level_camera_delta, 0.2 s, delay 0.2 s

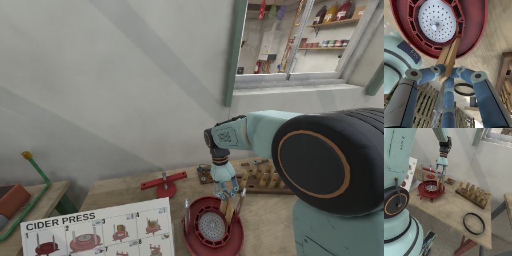R 139 507 331, 20 93 -31, 75 6 65, 5, tips 0 -14 146, 5 6 143, -6 6 143. Base. Camera 693, 0 50 86, 100 0 0

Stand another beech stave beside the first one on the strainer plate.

R500511500500500500496t500516492i488490491m512491491 B500500500
